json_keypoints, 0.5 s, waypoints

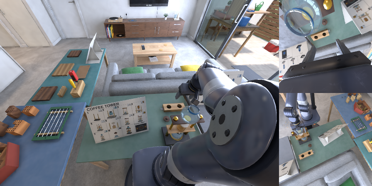R 374 -135 386, 29 1 -96, 6 100 2, 70. Base. Camera 18 147 845, 66 -5 -75, -8 -100 0
{"arm": {"points": [340.1, -136.1, 501.4, 371.7, -180.2, 385.3, 377.2, -90.4, 387.5]}, "base": [0.0, 0.0, 0.000]}

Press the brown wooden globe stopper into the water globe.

{"arm": {"points": [408.6, -94.5, 393.5, 408.8, -149.9, 277.9, 459.7, -75.7, 277.5]}, "base": [-0.1, 0.0, 0.000]}
